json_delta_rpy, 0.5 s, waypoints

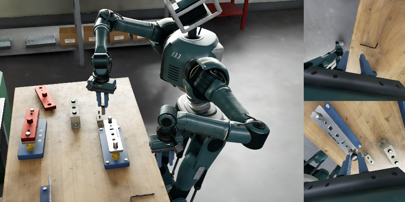R 434 30 190, 0 -1 -100, 85 -52 1, 19. L 297 429 168, -1 -1 -100, 99 -11 0, 32. Base. Camera 703 1416 1154, -28 -78 -56, -95 32 2

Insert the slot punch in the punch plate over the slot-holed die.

{"right": {"position": {"x": -21.5, "y": 45.4, "z": -35.2}, "rotation": {"roll": 0.4, "pitch": -0.1, "yaw": -4.4}, "grip": 0.00}, "left": {"position": {"x": 0.0, "y": -0.1, "z": 0.1}}}
